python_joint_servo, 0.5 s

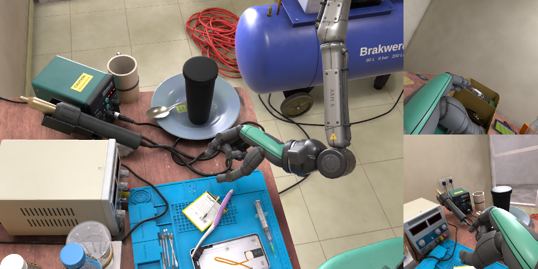R joints 5 74 -56 113 -7 -98 -172, 328 -504 137, 65 -42 -63, -39 -90 20, 25, tips 15 19 124, 15 73 125, 6 44 74, -10 40 67, -22 39 60. L joints 6 26 -37 92 35 15 53, 502 21 210, 42 -89 -19, -86 -32 -41, 96, tips 15 12 123, 21 -106 124, 4 -106 125, -13 -107 122, -28 -104 102. Torso joints 374. Camera 700 -223 855, -45 -39 -80, -68 73 3
right.servo_j([0.096, 1.288, -0.973, 1.973, -0.130, -1.707, -3.001])
right.gripper.move(0.025)
right.move_thumb(0.015, 0.019, 0.124)
right.move_index(0.015, 0.073, 0.125)
right.move_middle(0.006, 0.044, 0.074)
right.move_ring(-0.010, 0.040, 0.067)
right.move_little(-0.022, 0.039, 0.060)
left.servo_j([0.110, 0.458, -0.643, 1.603, 0.608, 0.267, 0.932])
left.gripper.move(0.096)
left.move_thumb(0.015, 0.012, 0.123)
left.move_index(0.021, -0.106, 0.124)
left.move_middle(0.004, -0.106, 0.125)
left.move_ring(-0.013, -0.107, 0.122)
left.move_little(-0.028, -0.104, 0.102)
torso.move(0.374)

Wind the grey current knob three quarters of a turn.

right.servo_j([0.606, 1.059, -1.282, 1.549, 0.133, -1.836, -2.864])
right.gripper.move(0.010)
right.move_thumb(0.015, 0.031, 0.123)
right.move_index(0.015, 0.062, 0.124)
right.move_ring(-0.010, 0.041, 0.066)
right.move_little(-0.021, 0.039, 0.059)
left.servo_j([0.110, 0.459, -0.645, 1.602, 0.608, 0.269, 0.933])
